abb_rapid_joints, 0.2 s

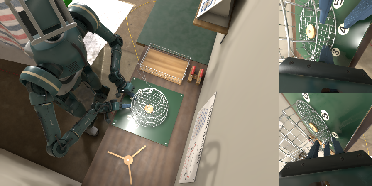R joints 45 47 -93 120 -9 -42 3, 408 -51 60, 64 53 -56, -65 -4 -76, 42. L joints 24 21 -65 112 -4 -81 -25, 430 32 43, 65 -9 -75, -76 3 -66, 0. Torso joints 467. Base. Camera 619 -480 1297, -12 40 -91, 94 35 3
T_ROB_R: MoveAbsJ [45.3,46.9,-93.1,120.1,-8.6,-41.7,3.0], vmax, fine, tool0;
T_ROB_R: g_MoveTo 42.2;
T_ROB_L: MoveAbsJ [24.4,21.5,-64.6,111.7,-3.9,-80.7,-24.9], vmax, fine, tool0;
T_ROB_L: g_MoveTo 0.0;
Set_torso [467.0];
Set_base [0.0,0.0,0.0];

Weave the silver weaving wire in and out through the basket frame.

T_ROB_R: MoveAbsJ [48.3,45.4,-94.9,119.3,-5.2,-42.7,3.3], vmax, fine, tool0;
T_ROB_R: g_MoveTo 27.0;
T_ROB_L: MoveAbsJ [24.5,21.4,-64.6,111.9,-3.7,-80.4,-25.1], vmax, fine, tool0;
T_ROB_L: g_MoveTo 0.5;
Set_base [0.0,0.1,0.0];
